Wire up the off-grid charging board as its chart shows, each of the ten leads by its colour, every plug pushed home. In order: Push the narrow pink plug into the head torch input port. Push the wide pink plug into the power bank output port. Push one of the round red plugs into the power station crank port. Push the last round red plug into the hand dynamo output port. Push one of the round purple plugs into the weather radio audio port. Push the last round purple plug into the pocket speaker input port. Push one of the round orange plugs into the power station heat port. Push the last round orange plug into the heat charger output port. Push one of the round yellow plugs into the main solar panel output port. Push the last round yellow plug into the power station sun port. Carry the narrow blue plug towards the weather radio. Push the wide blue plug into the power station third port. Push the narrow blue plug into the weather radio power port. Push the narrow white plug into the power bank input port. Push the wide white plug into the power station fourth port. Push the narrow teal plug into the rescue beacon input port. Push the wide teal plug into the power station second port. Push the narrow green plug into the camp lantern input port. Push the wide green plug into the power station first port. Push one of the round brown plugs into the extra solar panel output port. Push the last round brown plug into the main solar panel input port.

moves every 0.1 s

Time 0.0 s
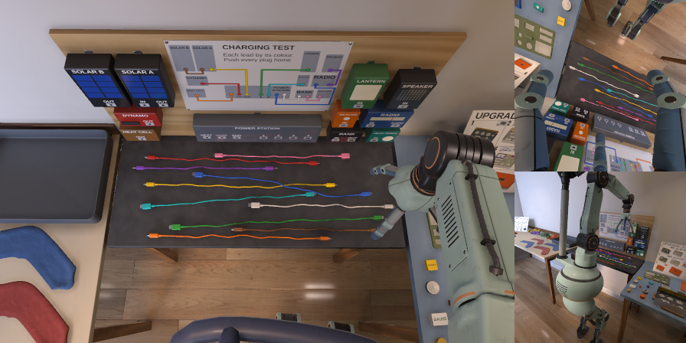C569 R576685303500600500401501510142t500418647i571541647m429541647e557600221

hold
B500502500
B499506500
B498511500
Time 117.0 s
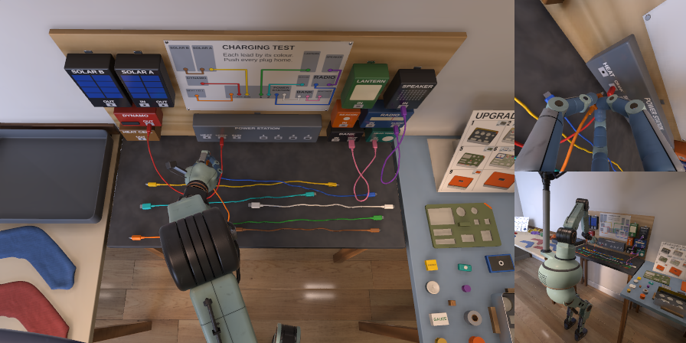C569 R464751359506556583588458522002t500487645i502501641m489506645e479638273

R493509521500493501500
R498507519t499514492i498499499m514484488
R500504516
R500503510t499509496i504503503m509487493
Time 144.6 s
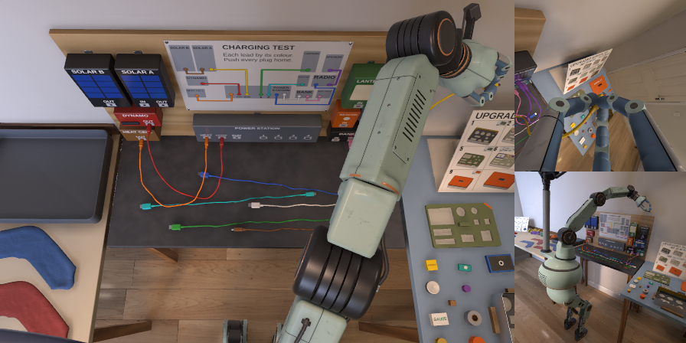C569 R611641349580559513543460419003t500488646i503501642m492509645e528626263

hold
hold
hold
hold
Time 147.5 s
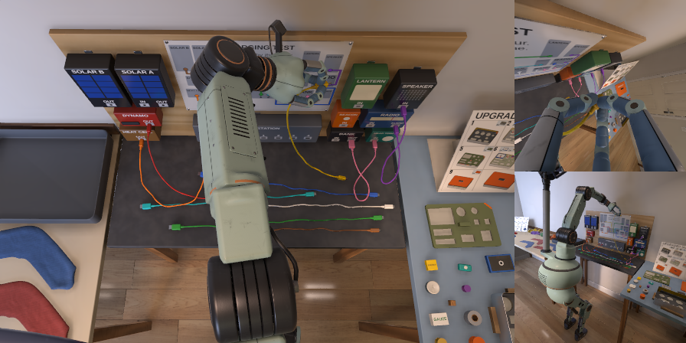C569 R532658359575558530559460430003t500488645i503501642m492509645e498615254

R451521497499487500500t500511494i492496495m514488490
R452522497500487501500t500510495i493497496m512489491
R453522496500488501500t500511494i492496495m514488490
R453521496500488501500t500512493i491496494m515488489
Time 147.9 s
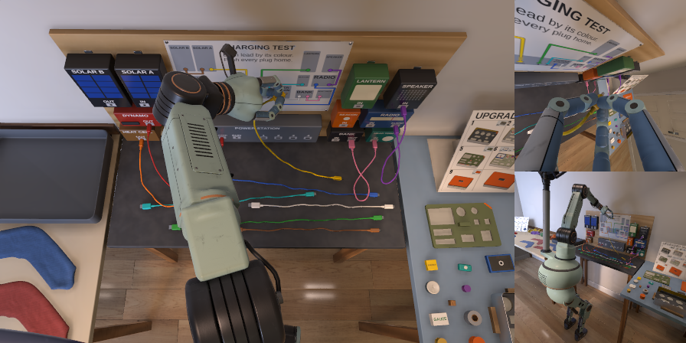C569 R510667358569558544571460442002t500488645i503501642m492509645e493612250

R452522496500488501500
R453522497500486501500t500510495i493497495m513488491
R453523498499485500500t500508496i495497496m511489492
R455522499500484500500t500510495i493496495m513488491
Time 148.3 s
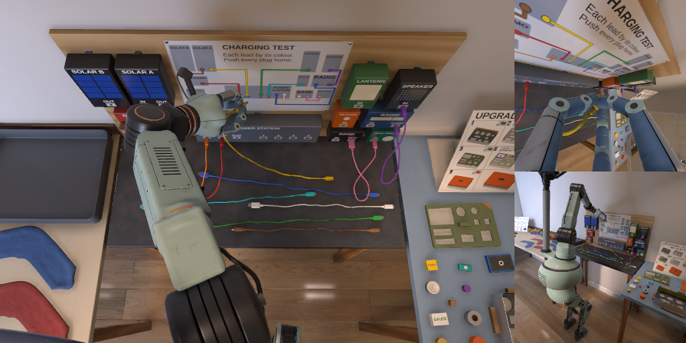C569 R489677357558558557581460458002t500488645i503501642m492509645e488612248

R459522501500482500500t500512494i491496494m514487489
R462521501500481500500
R466519502501482500500
R467519502501481501500
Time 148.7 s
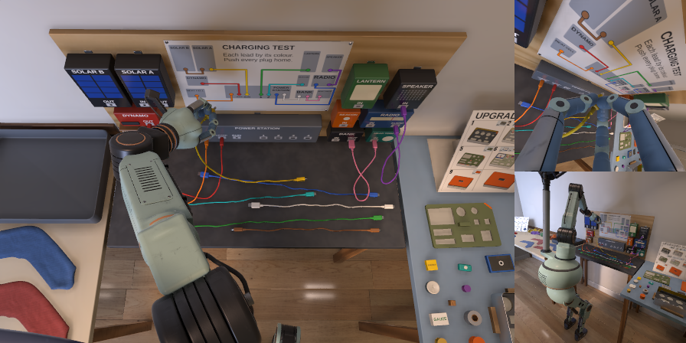C569 R472686358542557571589459481002t500488645i503501642m492509645e486612247

R468519502500481501500
R468518503500482500500
R468519503501482500500
R467519503501481500500
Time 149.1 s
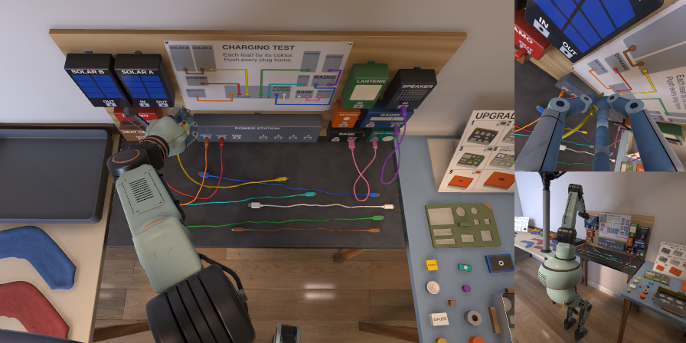C569 R457695360521557579591459505002t500488645i503501642m492509645e484613248

R468518504501482500500
R470518503501483500500
R473516504500484500500
R481513509500488500500
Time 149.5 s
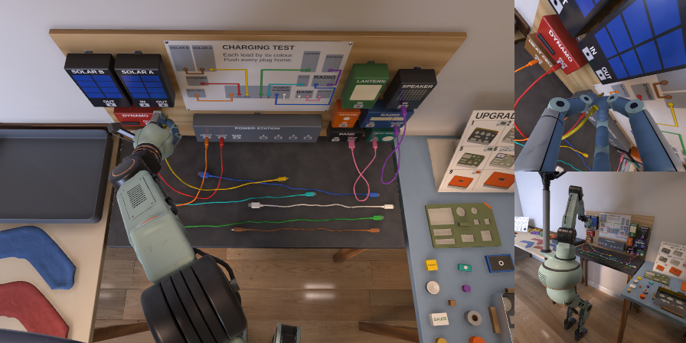C569 R442702361500557582587458528002t500488645i503501642m492509645e481616251

R489509514501493500500
R495507516t500509495i494497496m511488492
R498504516500499501500t500507497i496499498m509490494
R500503511
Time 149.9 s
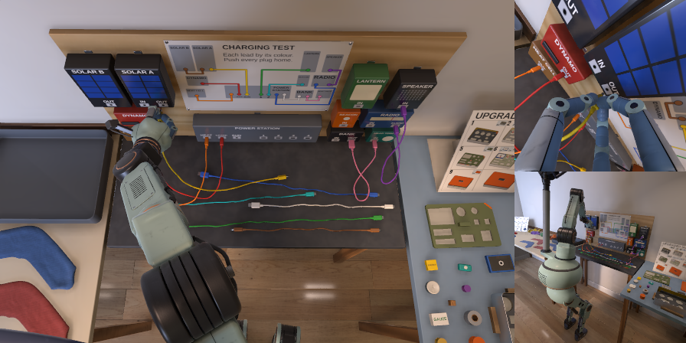C569 R439706367495556583585458533002t500488645i503501642m492509645e480620256

R501500505t500508496
Rm509490493
R500500501
hold
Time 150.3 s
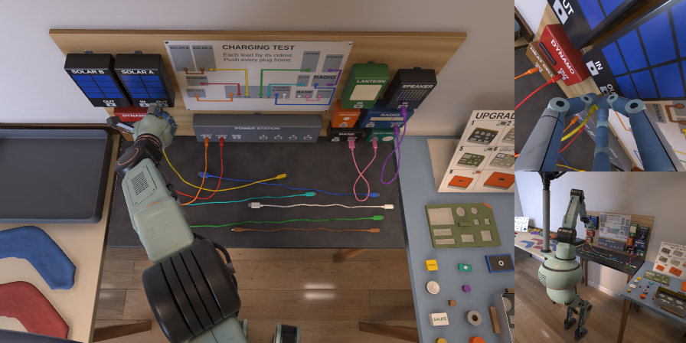C569 R439706369495556583585459533003t500488646i503501642m492509645e480620257

hold
hold
R501501500504500499500
R500502501507501499500
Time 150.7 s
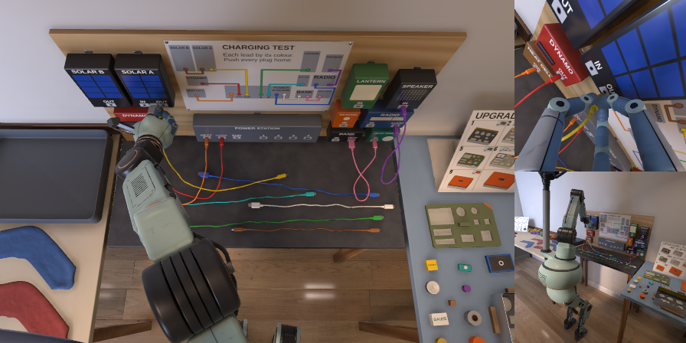C569 R440706369495553585584457532003t500488646i503501642m492509645e480621257

R500503501508501500500
R499502501508501500500
R500502502506501500500
R501503502
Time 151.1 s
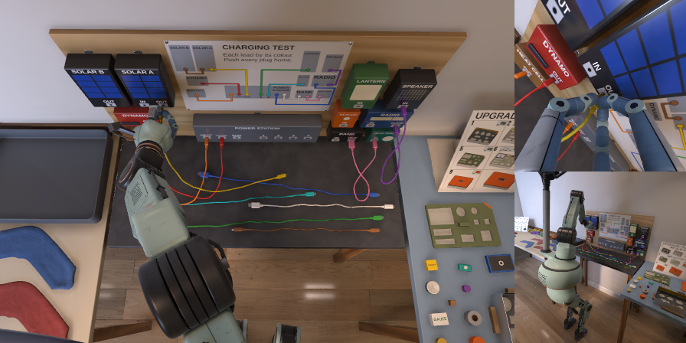C569 R439707370496545589585454527003t500488646i503501642m492509645e478622258

R502503503
R502502503
R501501503i495498497m510489493
R500501505t500510495i493498496m512488491
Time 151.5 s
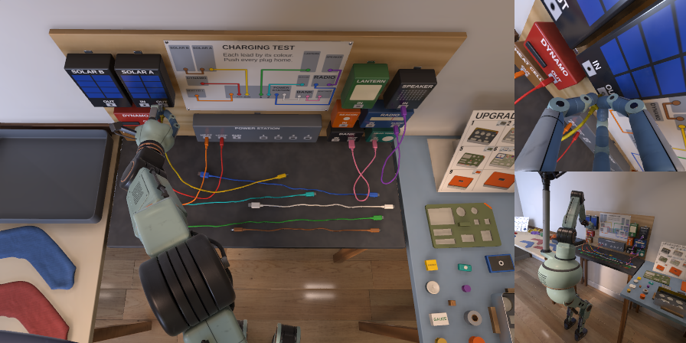C569 R440708371496545589585454526003t500488646i503501642m492509645e478623259

R500501506t500512494i492497495m513487490
R500500506t500512493m514487489
Ri492497495
R500501505
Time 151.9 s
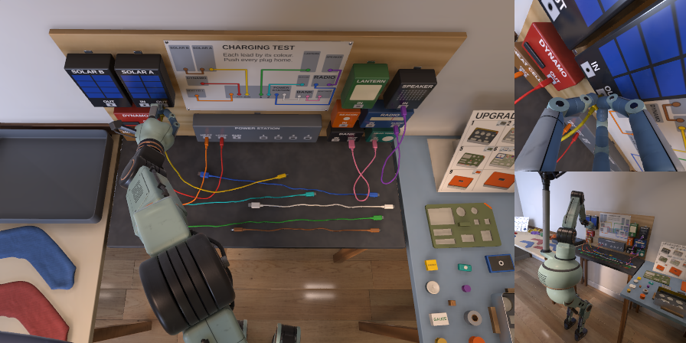C569 R440707372497545589585454526002t500488645i503501641m492509645e478624260

hold
hold
hold
R501503505503500500500t500514493i490496494m517486488
R501504505507499500500t500516492i489495493m519485486
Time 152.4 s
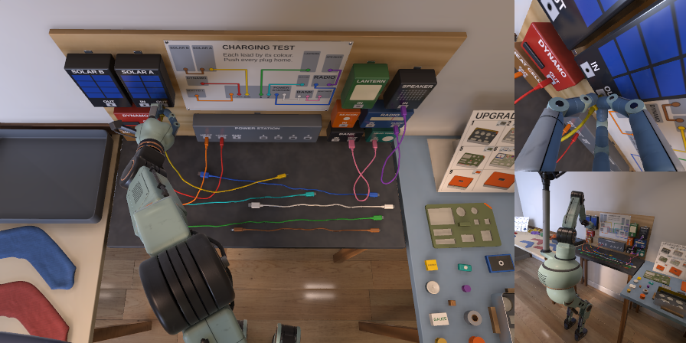C569 R440708372497543590585454525002t500488645i503501641m492509645e477624260

R501503507505496500500t500516491i488495492m519485485
R502502509502494500500
R500501510501502500500
R496502509500511500500i489495493m520485485
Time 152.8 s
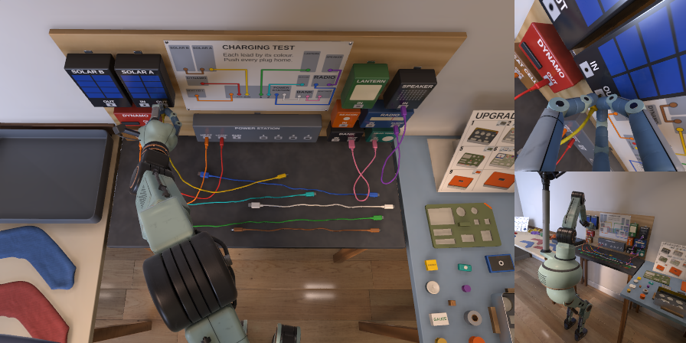C569 R440707372494539592584453525001t500488645i502500640m491508645e478625261

R498504509502504500500
R502504506503494500500
R502503506498496500500i488493492m519485486
R500502507494503500500
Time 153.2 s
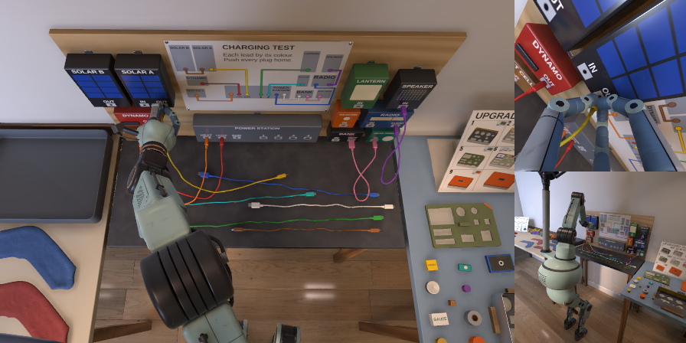C569 R440708373495537593584452524001t500488645i502501640m492509645e477625261

R499503507497503500500
R500504507501499500500
hold
hold
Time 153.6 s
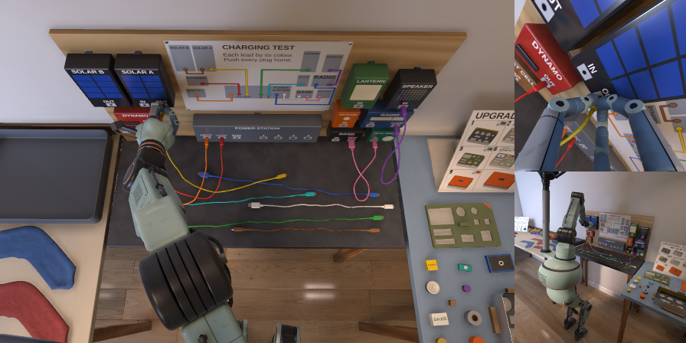C569 R440707373496539592585453523001t500489645i502501640m492509645e477625261

hold
R501504505t500508496i494497496m510492494
R501504503t500499500i499500500m501500500
R501504502t500498500i502501500m498501500
R500503502t500496500i503502500m496502500
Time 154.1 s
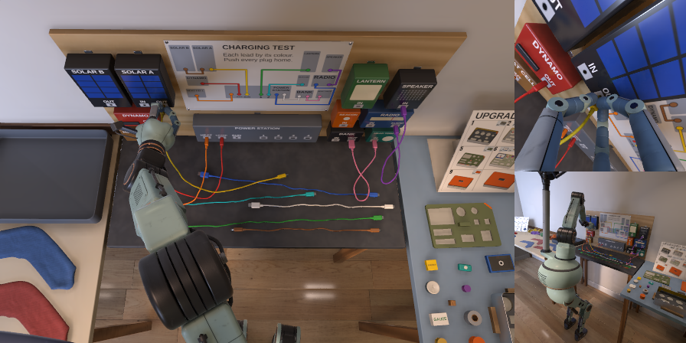C569 R440708373496539592585453523004t500487645i503501641m491510645e477625261

R500502501t500496500i504502500
R500501499m497501500
R501499496t500499500i502501501
R500497494t500501500
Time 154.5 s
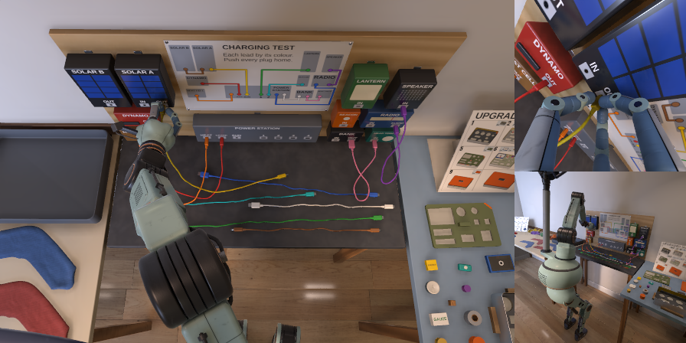C569 R440708373496539592585453524011t500483645i506503641m488512645e477625261

R500492489500503500500t500499501i506504503m497499501
R501487484499507501500t500498501i508505504m496499501
R510489482498510501500t500497501i509505504m496499501
R523495484497512501500t500497501i507504503m497500501
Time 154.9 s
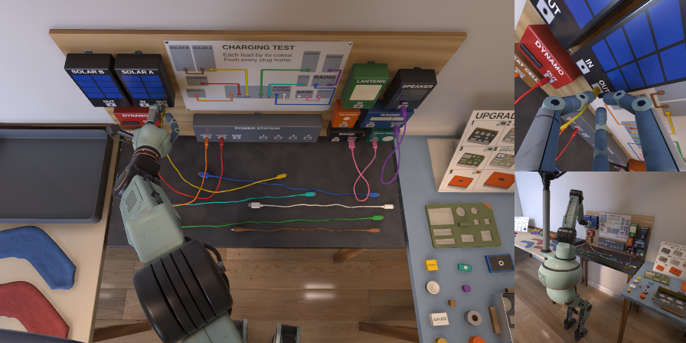C569 R442704367504541591587454517019t500481646i513507644m484510646e477621256

R536503489497513502500
R546510491497513502500i503502501
R549517492497514501500t500499500m499500500
R547523492497514501500m499500500
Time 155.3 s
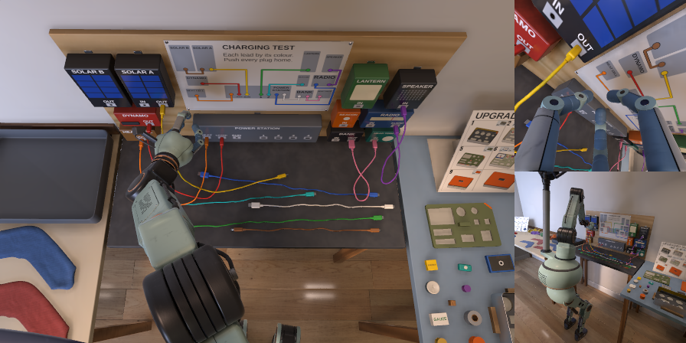C569 R460708362520545587590457502025t500479647i518510646m483511646e481618255

R544528493497514501500
R542531493497514501500
R541531493498514501500
R540533493498514501500
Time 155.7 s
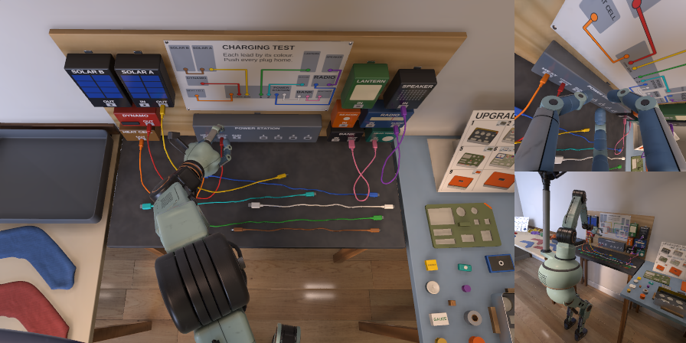C569 R480720358536548580590458485026t500479647i518510646m482511646e483622260

R539534493497514502500
R538535494497514502500
R537538494497514501500
R534540495497513501500
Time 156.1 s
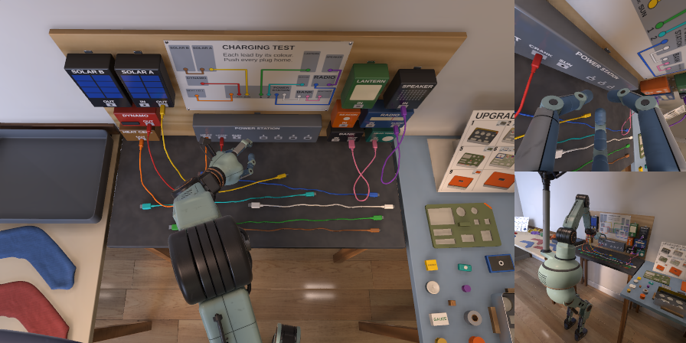C569 R495734356549552570586460470026t500479647i518510646m482511646e484630269

R532541495498513501500
R531541495498513501500
R528539495498512501500
R525535497498511501500
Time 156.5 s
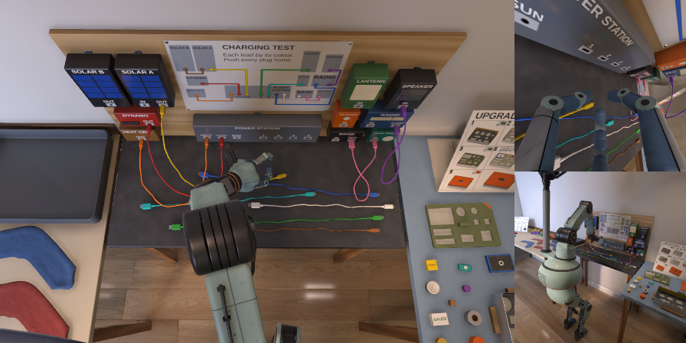C569 R511754353562555556579460453026t500479647i518510646m482511646e486643278

R520529499498510501500
R514523501498508501500
R509517503499507501500
R507514505499505501500
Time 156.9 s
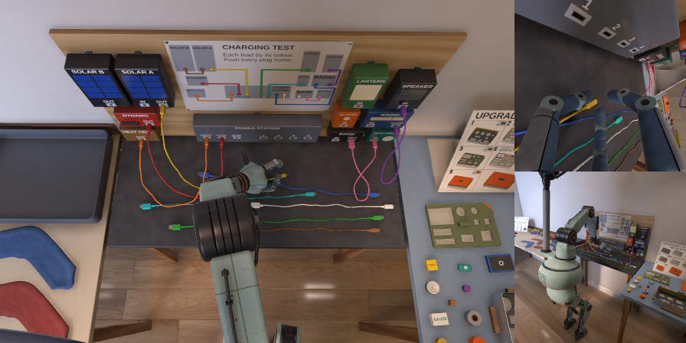C569 R518765353567558546573460444026t500479647i518510646m482511646e487652284

R504509504499503500500
R502504501500502500500
hold
R500501500
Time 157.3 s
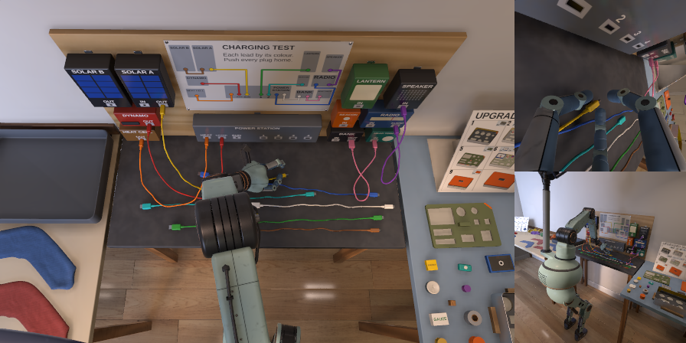C569 R519767353569558543571459442026t500479647i518510646m482511646e487655285

hold
hold
hold
R504505496500502500500
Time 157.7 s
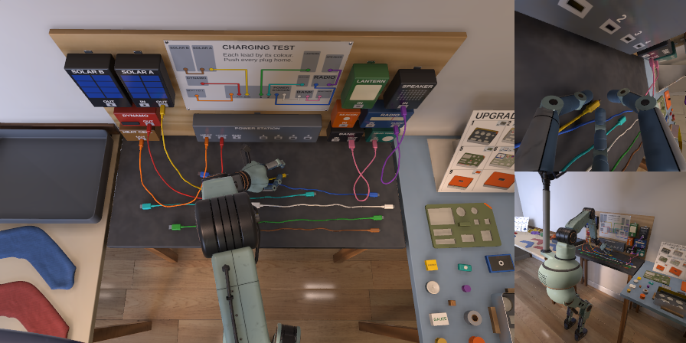C569 R519768353569558543571460442026t500479647i518510646m482511646e487655285

R507510493500503500500
R506511494500503501500
R504509497
R502508499
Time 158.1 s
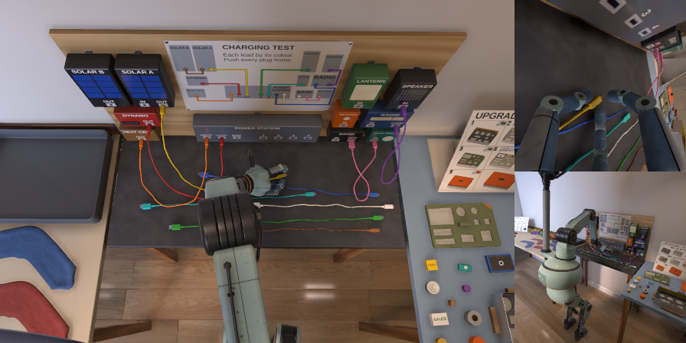C569 R522772351570559541569460439026t500479647i518510646m482511646e488658286

R502508500t500506500i496498500m505497500
R501506501t500503500i499500500m501499500
Rt500504498i494497498m505496498
R500502500t500507497i490494496m509493496
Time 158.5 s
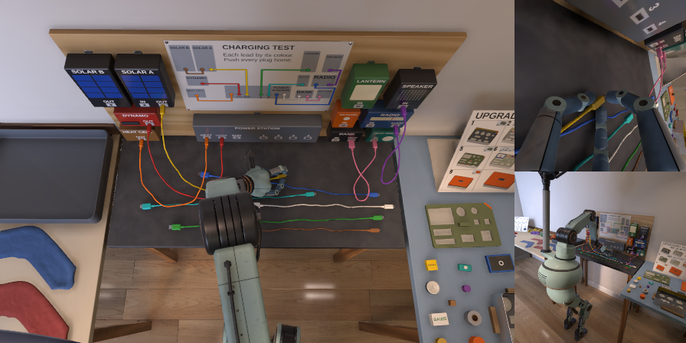C569 R522774351570559541569460439017t500484645i514508645m487509645e488660287

R500503500t500508497i489494495m510492495
Rt500505498i494497497m506495497
Rt500503499i499499500m503495498
R501501500t500504498i499500500m504494497
